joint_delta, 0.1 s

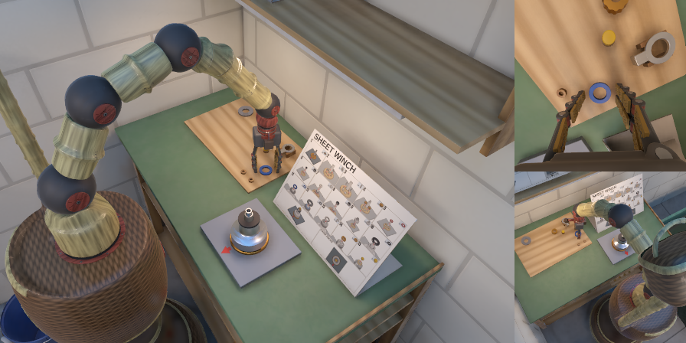R joints -12 33 34 75 0 38 121, 652 135 33, 0 0 -100, 95 -33 0, 65. Torso joints 228. Base. Camera 128 -777 1104, 33 61 -72, 88 -47 0

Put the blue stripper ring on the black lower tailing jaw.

R499501502500500495501500 B500500500
